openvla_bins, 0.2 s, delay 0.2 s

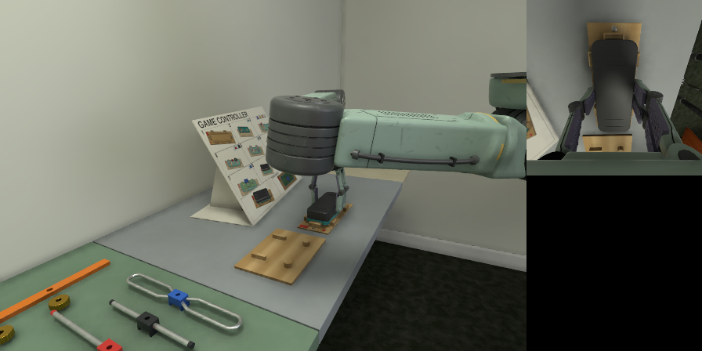R 167 66 805, 5 96 28, 85 11 -51, 57. Base. Camera 342, -4 -96 -28

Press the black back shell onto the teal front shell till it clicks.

128 130 128 128 128 128 102 128 128 128
